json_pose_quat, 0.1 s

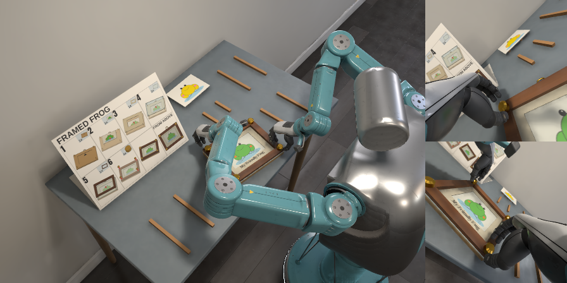R 411 -10 57, 0 0 -100, 100 -9 0, 34, tips 14 22 124, 24 71 125, 6 72 125. L 613 166 58, 0 0 -100, -100 -1 0, 33, tips 16 -23 124, 23 -71 125, 6 -72 125. Base. Camera 43 808 1234, 39 -46 -80, -77 -64 -1
{"right": {"position": [0.411, -0.010, 0.057], "rotation": [0.001, 0.738, 0.675, -0.001], "gripper": 0.034, "thumb": [0.014, 0.022, 0.124], "index": [0.024, 0.071, 0.125], "middle": [0.006, 0.072, 0.125]}, "left": {"position": [0.613, 0.166, 0.058], "rotation": [0.001, -0.711, 0.703, 0.003], "gripper": 0.033, "thumb": [0.016, -0.023, 0.124], "index": [0.023, -0.071, 0.125], "middle": [0.006, -0.072, 0.125]}, "base": [0.000, 0.000, 0.000]}

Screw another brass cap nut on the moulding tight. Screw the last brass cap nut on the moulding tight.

{"right": {"position": [0.411, -0.010, 0.056], "rotation": [0.001, 0.769, 0.639, -0.001], "gripper": 0.035, "thumb": [0.015, 0.022, 0.124]}, "left": {"position": [0.613, 0.166, 0.057], "rotation": [0.000, -0.783, 0.622, 0.003], "gripper": 0.034}}
